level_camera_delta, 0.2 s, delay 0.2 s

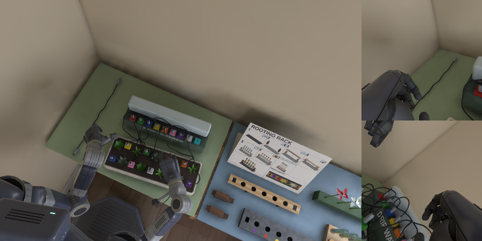R 30 1225 280, -5 77 64, -39 -60 70, 12, tips 17 28 107, 17 67 108, 6 44 74, -10 40 66, -22 39 60. L -251 1221 386, 24 94 25, 61 6 -79, 12, tips 17 -28 107, 18 -66 108, 6 -43 74, -10 -40 66, -21 -39 60. Base. Camera 1477, 8 93 36, 100 -8 0

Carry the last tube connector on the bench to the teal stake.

R492491522497524524501t500500500i499500500m500500500r500500500l500500500 L431513517484480521499t500500500i500500500m500500500r500500500l500500500 B500500500
